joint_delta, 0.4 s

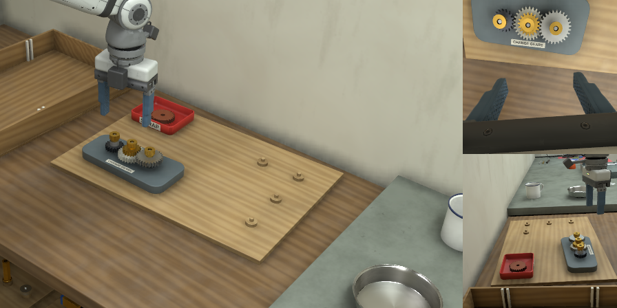R joints 18 18 99 0 63 149, 543 -154 178, 0 0 -100, 23 -97 0, 80. Torso joints 480. Base. Camera -466 -998 948, 72 43 -54, 55 -83 9

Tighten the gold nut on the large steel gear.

done
